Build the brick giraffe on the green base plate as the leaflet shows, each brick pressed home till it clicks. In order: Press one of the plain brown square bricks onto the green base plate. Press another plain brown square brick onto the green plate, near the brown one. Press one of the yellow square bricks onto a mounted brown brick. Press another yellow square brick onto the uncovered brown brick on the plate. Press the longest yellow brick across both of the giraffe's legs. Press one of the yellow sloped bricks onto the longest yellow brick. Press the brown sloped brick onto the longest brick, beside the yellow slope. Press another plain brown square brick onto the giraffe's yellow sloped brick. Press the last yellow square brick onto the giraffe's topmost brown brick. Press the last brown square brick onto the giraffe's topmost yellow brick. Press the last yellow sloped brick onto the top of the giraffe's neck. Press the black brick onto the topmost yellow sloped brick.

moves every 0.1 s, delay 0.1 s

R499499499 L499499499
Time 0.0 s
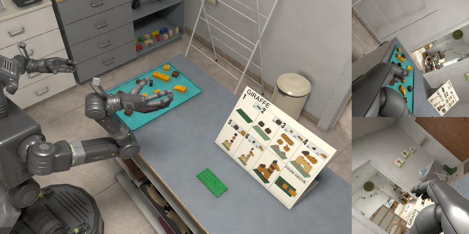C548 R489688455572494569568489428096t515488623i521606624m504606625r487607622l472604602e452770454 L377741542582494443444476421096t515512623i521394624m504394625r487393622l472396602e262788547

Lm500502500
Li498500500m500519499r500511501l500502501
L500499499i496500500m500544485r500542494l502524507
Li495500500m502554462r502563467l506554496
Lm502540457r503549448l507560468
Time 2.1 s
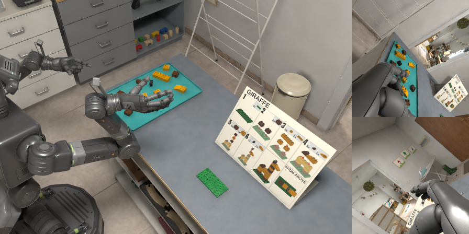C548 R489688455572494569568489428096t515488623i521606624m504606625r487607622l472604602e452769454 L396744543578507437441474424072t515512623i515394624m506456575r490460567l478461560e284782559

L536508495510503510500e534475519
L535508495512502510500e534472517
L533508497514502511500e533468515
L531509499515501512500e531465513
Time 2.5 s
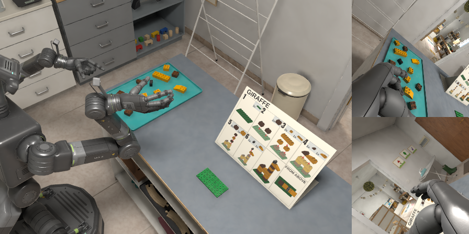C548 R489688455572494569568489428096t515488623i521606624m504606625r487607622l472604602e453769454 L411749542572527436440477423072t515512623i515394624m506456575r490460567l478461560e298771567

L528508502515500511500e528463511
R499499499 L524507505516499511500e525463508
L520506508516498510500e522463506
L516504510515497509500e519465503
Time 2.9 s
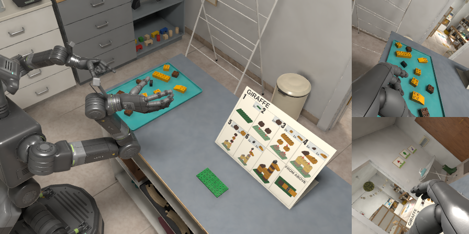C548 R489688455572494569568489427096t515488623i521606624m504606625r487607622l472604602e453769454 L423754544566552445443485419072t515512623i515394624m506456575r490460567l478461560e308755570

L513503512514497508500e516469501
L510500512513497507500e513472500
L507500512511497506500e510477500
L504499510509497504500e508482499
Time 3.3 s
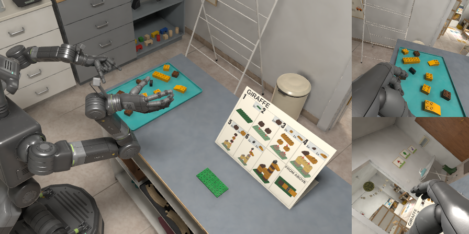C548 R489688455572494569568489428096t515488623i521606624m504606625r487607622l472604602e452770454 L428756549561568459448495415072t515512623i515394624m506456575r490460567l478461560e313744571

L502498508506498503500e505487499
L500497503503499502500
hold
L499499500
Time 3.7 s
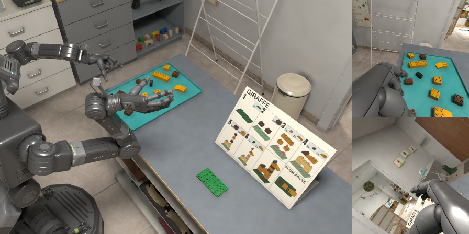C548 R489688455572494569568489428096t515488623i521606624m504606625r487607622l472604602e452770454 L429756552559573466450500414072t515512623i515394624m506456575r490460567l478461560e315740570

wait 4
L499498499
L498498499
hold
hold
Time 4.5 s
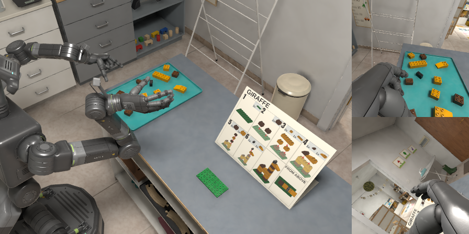C548 R489688455572494569568489428096t515488623i521606624m504606625r487607622l472604602e452769454 L429756552559573466450500414072t515512623i515394624m506456575r490460567l478461560e315740570

L499503500t500499500i500501500
L498508500t500494502i500506502
L498511500t500489501i500511501
L498511500t500485501i500515501
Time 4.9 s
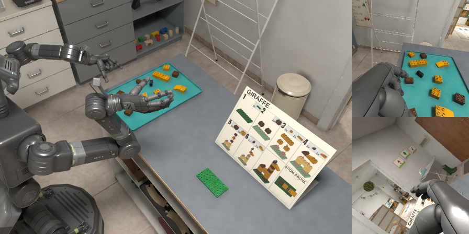C548 R489688455572494569568489428096t515488623i521606624m504606625r487607622l472604602e452769454 L429759552559573466450499414058t515503625i515404626m506456575r490460567l478461560e314742571

L498511500i500511500
L498512500t500490500i500510500
L499513500t500489500i500512500
L499514501t500499500i499500500
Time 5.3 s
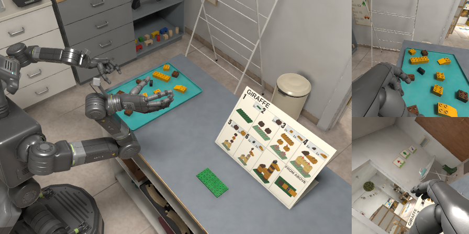C548 R489688455572494569568489428096t515488623i521606624m504606625r487607622l472604602e452769454 L429764552559573466450500414039t515491625i515417626m506456575r490460567l478461560e313745571

L499515500t500487499i500511499m500500498r500499498l501500498
L498515500t500500499i500503500m500500499r500500499l501500500e497507500
L498514500t500497500i500504500m500500501e498505500
L498511500t500494499i500508499m500500501l500500501
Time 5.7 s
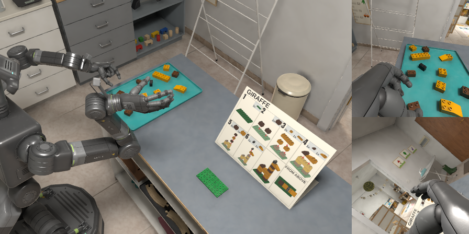C548 R489688455572494569568489428096t515488623i521606624m504606625r487607622l472604602e452769454 L428770553559573466450500414032t515486624i515423626m506456574r490460566l479461560e312748571

L499509499t501477496i502522495m500500497r500499498l500500498
L499508499t500499500i500499500m501500500r500499500l500500499
L499508500i499490501m500500501r500500501l500500501
L499507500i499487502l500500501
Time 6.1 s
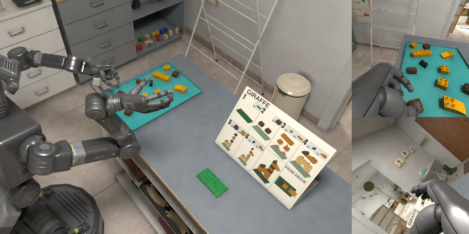C548 R489688455572494569568489428096t515488623i521606624m504606625r487607622l472604602e453769454 L428775553559573465450500414022t515479624i515427625m507457574r490460565l479461559e312750570

L499504500
hold
hold
hold
L504506497
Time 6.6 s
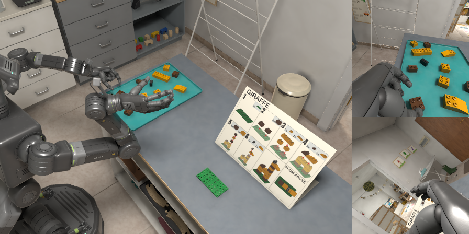C548 R489688455572494569568489428096t515488623i521606624m504606625r487607622l472604602e453769454 L428776553559573466450500414029t515483624i515423625m506456574r490460566l479461560e312751570

L508514495501500499500
L508519494
L506517496500500499500
L503514497
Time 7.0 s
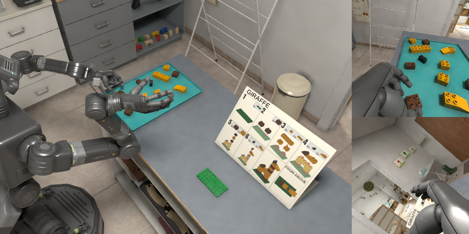C548 R489688455572494569568489428096t515488623i521606624m504606625r487607622l472604602e453769454 L432783551559573466450500414029t515483624i515423625m506456574r490460566l479461560e315756569

L501513498e501505499
L499511499
L499509500
hold
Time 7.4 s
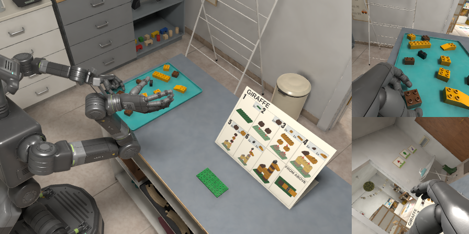C548 R489688455572494569568489428096t515488623i521606624m504606625r487607622l472604602e453769454 L432788551559573466450500414029t515483624i515423625m506456574r490460566l479461560e315758569

hold
hold
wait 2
Lt500493500i500505500
Lt500488500i500511500
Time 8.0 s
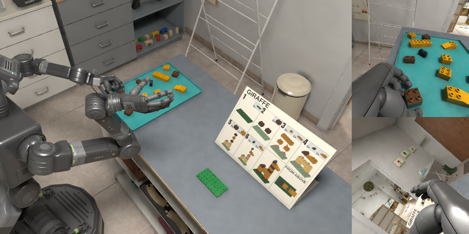C548 R489688455572494569568489428096t515488623i521606624m504606625r487607622l472604602e453769454 L432788551559573466450500414024t515480624i515426625m506456574r490460566l479461560e315758569

Lt500492500i500509500
Lt500496499i500504499m500500499r500500499l500500499
Lt500492498i501508498m500500497r500500497l500500498
Lt501486497i502513497l501500497
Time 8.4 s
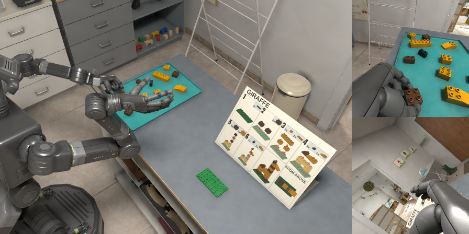C548 R489688455572494569568489428096t515488623i521606624m504606625r487607622l472604602e453769454 L432788551559573466450500414016t515474624i515431625m506456573r490460565l479461559e315758569

L499493500m500500497r500500497
L499483500t501486497i501513497m500500497r500500497l501499497
L499473499m500500497r500500497
L499468499m500500497r500500497l500500498
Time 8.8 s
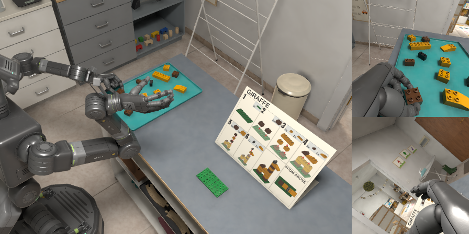C548 R489688455572494569568489428096t515488623i521606624m504606625r487607622l472604602e453769454 L432782551559573466450501414014t515473624i515432625m506456569r491460561l479460555e315756569

L499473499m500500497r500500497l500500498
L499486499
L499496499m500500497r499499498l500499498
hold
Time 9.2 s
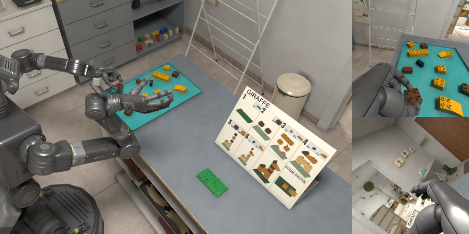C548 R489688455572494569568489428096t515488623i521606624m504606625r487607622l472604602e453770454 L432776551559573466450500414014t515473624i515432625m506456565r490460558l479459552e316752569

hold
Lm500499498r500499499l500499499
B502494493
B506484482
Lr500499499 B510471469
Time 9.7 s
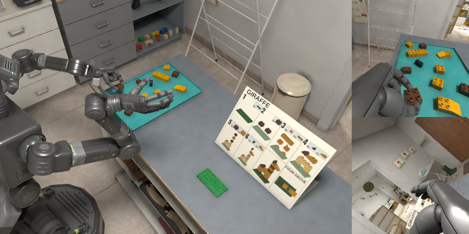C548 R490687452574494567566489426096t515488623i521606624m504606625r487607622l472604602e455769451 L436775548559572464448501415015t515473624i515432625m506455563r490459557l478458551e321752569

B513460458
B515451448
B517445441
B518439435
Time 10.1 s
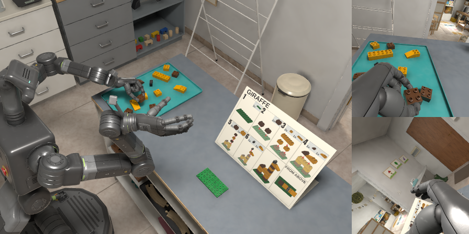C548 R510688419583494556555489417096t515488623i521606624m504606625r487607622l472604602e474770424 L470776523553573456436500423015t515473624i515432625m506455563r490458556l478458551e359752560

B519437432
B519437432
B518440435
B516445441
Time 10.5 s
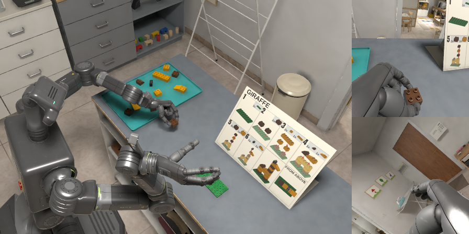C548 R528688371592494538538490408096t515488623i521606624m504606625r487607622l472604602e493769384 L509776481543573447422500438015t515473624i515432625m506455563r490458556l478458551e407752541

B514452449
B512462458
B510472469
B506484482
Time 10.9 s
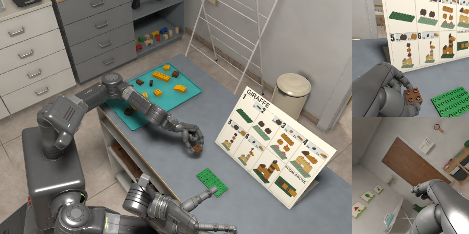C548 R533688339596494526525490404096t515488623i521606624m504606625r487607622l472604602e501769356 L529776450536573442414501448015t515473624i515432625m506455563r490458556l478458551e435752523

hold
hold
hold
hold
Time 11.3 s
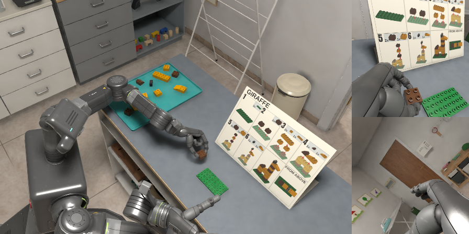C548 R533687338597494525524489404096t515488623i521606624m504606625r487607622l472604602e501769354 L530775449535573441414501449015t515473624i515432625m506455563r490458556l478458551e437752521

hold
hold
hold
hold
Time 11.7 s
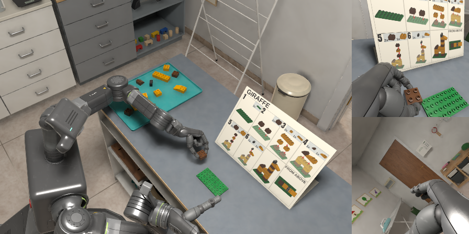C548 R534688337597494525524490404096t515488623i521606624m504606625r487607622l472604602e501770354 L530776448535573441414500449015t515473624i515432625m506455563r490458556l478458551e438752521

L503493491500499500500
L510488480500497500500
L517488466500496500500
L521494458500495500500e533496463
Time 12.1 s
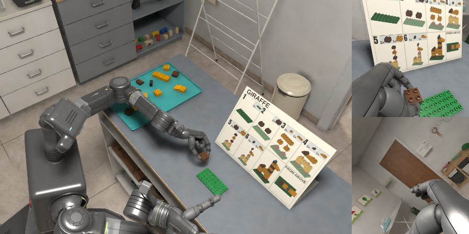C548 R533688337597494525524489404096t515488623i521606624m504606625r487607622l472604602e501769354 L534773441537573442416500446015t515473624i515432625m506455563r490458556l478458551e445751514

L522501454500495500500e533498458
R499499500 L522507456500495500500e529502456
L519515462500495499500e523508459
L515520469500496499500e516511465
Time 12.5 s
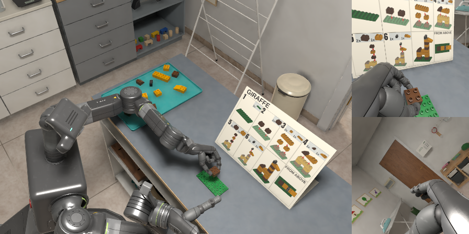C548 R534688337597494525524490404096t515488623i521606624m504606625r487607622l472604602e501770354 L544776423541573445419500441015t515473624i515432625m506455563r490458556l478458551e457752497

L508521480500497500500e509512476
L503515491500498500500e504509488
L500509498
hold
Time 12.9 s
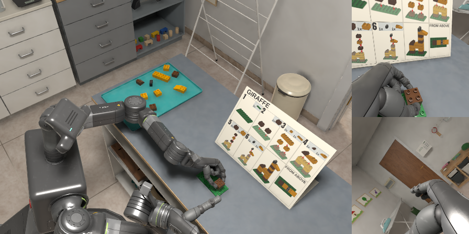C548 R534688337597494525524490404096t515488623i521606624m504606625r487607622l472604602e501770354 L547783417542573447421500438015t515473624i515432625m506455563r490458556l478458551e459756491

hold
hold
L496501502499500499500
L494504503
L495506503
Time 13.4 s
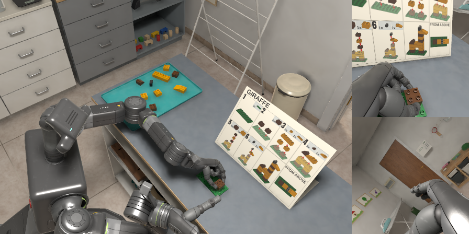C548 R534688337597494525524490404096t515488623i521606624m504606625r487607622l472604602e501770354 L546784417543573446421500438015t515473624i515432625m506455563r490458556l478458551e459757492

L498504502500501499500
L499504501
L499503501500500500500
L499503500
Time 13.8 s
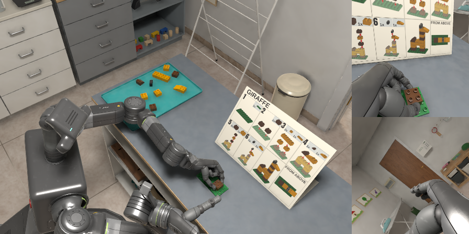C548 R534688337597494525524489404096t515488623i521606624m504606625r487607622l472604602e501770354 L546786418543572446421501439015t515473624i515432625m506455563r490458556l478458551e458758492

L499502500
L498501500
hold
hold
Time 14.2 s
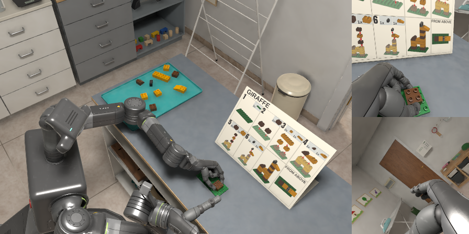C548 R534688337597494525524489404096t515488623i521606624m504606625r487607622l472604602e501770354 L545787418543572446421501439014t515473624i515432625m506455563r490458556l478458551e458759492

hold
L499502501t501480494i504521494m500500501r500499500
L499504501t502474491i505527491
L499506501i504527490
L499508500t501472490i502527490
L499509500m500500499
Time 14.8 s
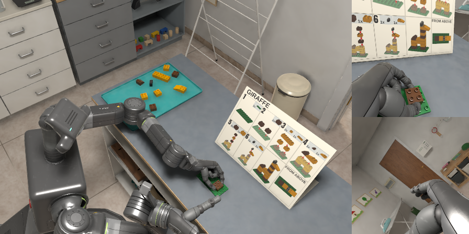C548 R533688337597494525524489404096t515488623i521606624m504606625r487607622l472604602e501770354 L545788418543572446421501439014t516473624i517432625m506455563r490457556l478458551e458760492

L499510500
hold
hold
L499507500
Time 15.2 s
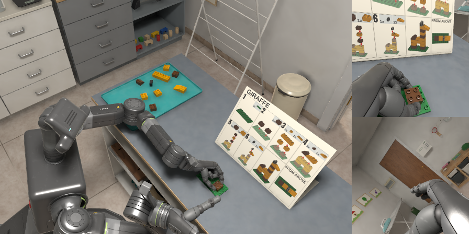C548 R533688337597494525524489404096t515488623i521606624m504606625r487607622l472604602e501770354 L546788418544571445421501439013t516472624i515432625m506455562r490457556l478458551e458760492

L499505500
hold
hold
L498501500t500479493i504521493
L498499500t500493498i501507498e501495500
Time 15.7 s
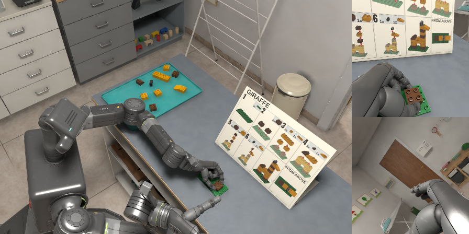C548 R534688337597494525524490404096t515488623i521606624m504606625r487607622l472604602e501770354 L546788418543572445421501439014t516473624i515432625m506455562r490457556l478458551e458760492

L499498500t500501500i499500500
Lt500501500i499499500
Lt500502500i500499500
Lt500502500i500498500
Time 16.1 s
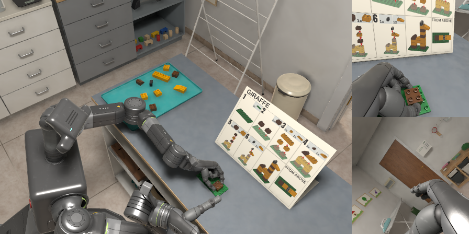C548 R534688337597494525524490404096t515488623i521606624m504606625r487607622l472604602e501770354 L546788418543572446421501439017t516475624i514430625m506455562r490457556l478458551e458759492

Lt500506500i500495500m500500502r500501501l500501501
Lt500508500i500492500m500501506r500502504l500502504
Li501495500m500502507l500501503
L498496501m500501507r500501507l501502503
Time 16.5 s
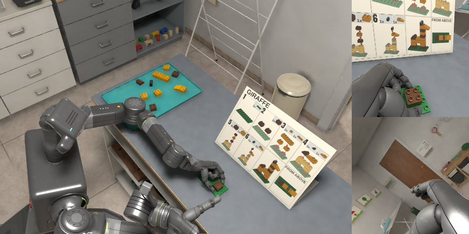C548 R534688337597494525524489404096t515488623i521606624m504606625r487607622l472604602e501769354 L546788418543572446421501439027t515482624i515423625m506457568r490459559l478460554e458759492

L498485502500501500500m500500506l501501504
L494475506500502500500r500500504
L483475519501506500500r500500502l500500503
L471482533502511501500e478488543
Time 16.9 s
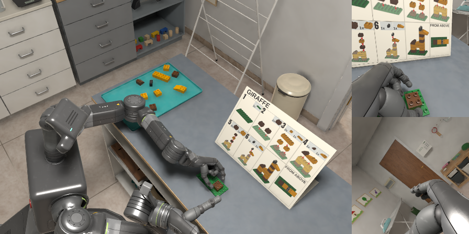C548 R534688336597494525524490404096t515488623i521606624m504606625r487607622l472604602e501769354 L543781420541573445419501442029t515484624i515423625m506457574r490459565l479461558e457755497

L464487541502513501500e469488551
L462490541502513502500e465490549
L462493541502514502500e461492546
L463494541502514501500e458491543
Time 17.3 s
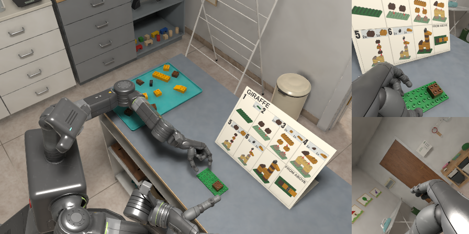C548 R534688337597494525524489404096t515488623i521606624m504606625r487607622l472604602e501770354 L526776439527575440408501460029t515484624i515423625m506457574r490460566l479461559e442751517

L463495540502514501500
L462495541503514501500
L462495541503514501500
L462496541502513501500
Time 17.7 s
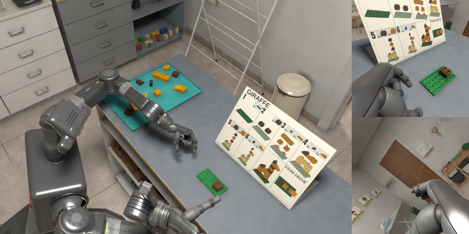C548 R534688337597494525524489404096t515488623i521606624m504606625r487607622l472604602e501770354 L512775454516578439403501476029t515484624i515423625m506457574r490460566l479461559e423748532

L463497541502513501500
L463497540503514501500e452494517
L463498540503514501500e454495513
L463498540503514500500e455498510
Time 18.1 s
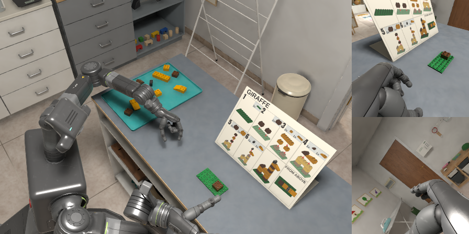C548 R533688337597494525524489404096t515488623i521606624m504606625r487607622l472604602e501770354 L496774470504580440400501494029t515484624i515423625m506457574r490460566l479461559e403745539

L463499540502513500500
L463498540502513500500
L463499539503514500500
L463500538503514500500
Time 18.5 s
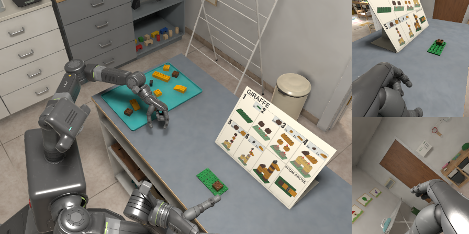C548 R533688337597494525524489404096t515488623i521606624m504606625r487607622l472604602e501770354 L480774487494582443401501512029t515484624i515423625m506457574r490460566l479461559e385746541

L463500539503514500500
L463500539503514500500
L462501539503514500500
L463503538503514500500
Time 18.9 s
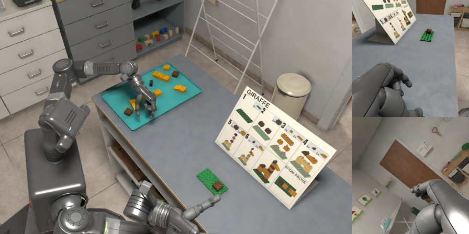C548 R533688337597494525524489404096t515488623i521606624m504606625r487607622l472604602e501770354 L463775506482584449406500533029t515484624i515423625m506457574r490460566l479461559e373745541

L463504539503514499500
L465505536502513499500
L472508529502511499500
L480509520502508500500
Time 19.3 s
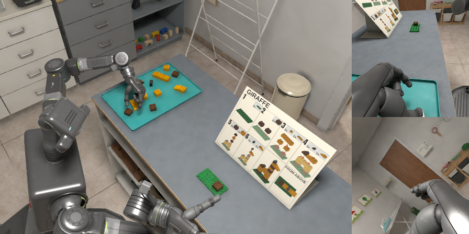C548 R533688337597494525524489404096t515488623i521606624m504606625r487607622l472604602e501770354 L451777519477586454412501547029t515484624i515423625m506457574r490460566l479461559e367744539

L490506510501505500500
L496502503
hold
hold
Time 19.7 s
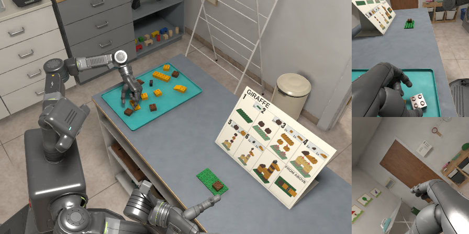C548 R533688337597494525524489404096t515488623i521606624m504606625r487607622l472604602e501770354 L448779522475586456414501551029t515484624i515423625m506457574r490460566l479461559e366744539

hold
hold
L500499498
L501499497
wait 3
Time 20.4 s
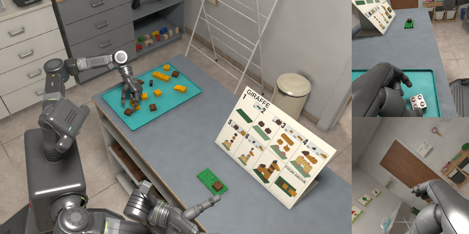C548 R533688337597494525524489404096t515488623i521606624m504606625r487607622l472604602e501770354 L448779521475586456414501551029t515484624i515423625m506457574r490460566l479461559e366744539

L497505497501500500500
L495513495
L495516495501500500500
L497514496501500500500
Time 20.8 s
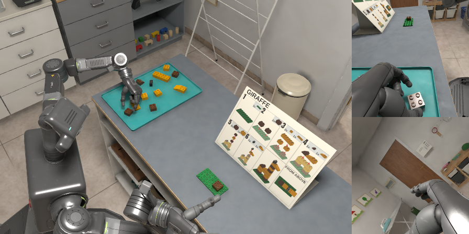C548 R533688337597494525524489404096t515488623i521606624m504606625r487607622l472604602e501770354 L447784520474586457414500551029t515484624i515423625m506457574r490460566l479461559e365744539

L499511497
L499509498
L499505499
hold
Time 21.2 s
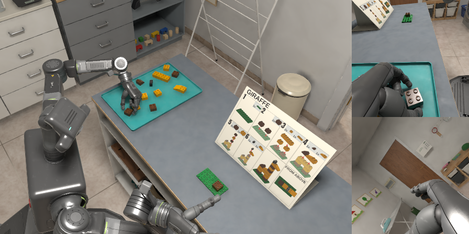C548 R533688337597494525524489404096t515488623i521606624m504606625r487607622l472604602e501770354 L447788520474587457414500551029t515484624i515423625m506457574r490460566l479461559e364744539

hold
Lt500497500i500502500
Lt500492500i500508500
Lt500488500i500512500
Lt500498500i500502500
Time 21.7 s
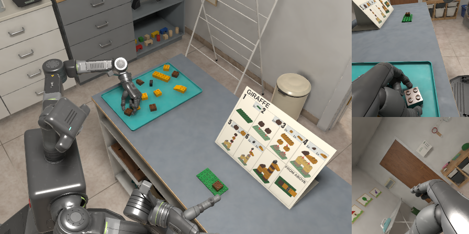C548 R533688337597494525524489404096t515488623i521606624m504606625r487607622l472604602e501770354 L447788520474587457414500551018t516476624i515430625m506457574r490460566l479461559e364744539

Lt500494499i500506499m500500499r500500499l500500499
Lt500489497i501511497m500500497r500500497l501500497
L500497498t501486497i502514497
L503488495500498500500t501487497m500500497r500500497l501499497
L509479490500496500500t501487497m500500497r500500497
